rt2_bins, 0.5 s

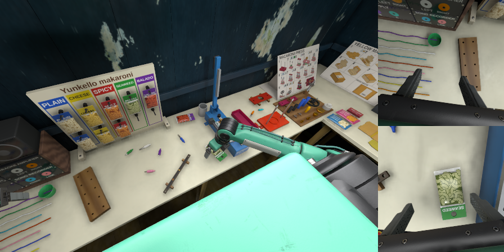R 444 -324 57, 16 3 -99, 25 -97 1, 110. L 472 419 233, 34 0 -94, 0 -100 0, 73. Base. Camera 135 -20 748, 57 -28 -77, -43 -90 1

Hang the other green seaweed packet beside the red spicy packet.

0 130 128 119 128 128 128 1 128 128 128 128 128 128 87 128 128 128
